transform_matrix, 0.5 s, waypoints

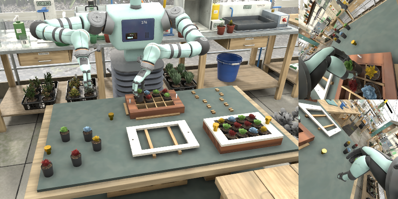R 498 -301 174, 0 0 -100, 100 -1 0, 51, tips 13 8 104, 18 71 105, 3 71 105. L 500 -72 99, 0 0 -100, -71 71 0, 32, tips 13 -15 105, 17 -60 105, 3 -59 105. Base. Camera 1617 -262 699, -85 18 -49, 21 98 0
right matrix: 0.007 1.000 0.000 0.498 1.000 -0.007 0.001 -0.301 0.001 0.000 -1.000 0.174; gripper: 0.051; thumb: 0.013 0.008 0.104; index: 0.018 0.071 0.105; middle: 0.003 0.071 0.105
left matrix: -0.709 -0.705 -0.001 0.500 -0.705 0.709 -0.001 -0.072 0.001 0.000 -1.000 0.099; gripper: 0.032; thumb: 0.013 -0.015 0.105; index: 0.017 -0.060 0.105; middle: 0.003 -0.059 0.105
base: 0.000 0.000 0.000

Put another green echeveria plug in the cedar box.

right index: 0.018 0.072 0.105
left matrix: -0.709 -0.705 -0.001 0.500 -0.705 0.709 0.000 -0.071 0.001 0.001 -1.000 0.063; gripper: 0.017; thumb: 0.013 -0.023 0.104; index: 0.018 -0.054 0.104; middle: 0.003 -0.058 0.104
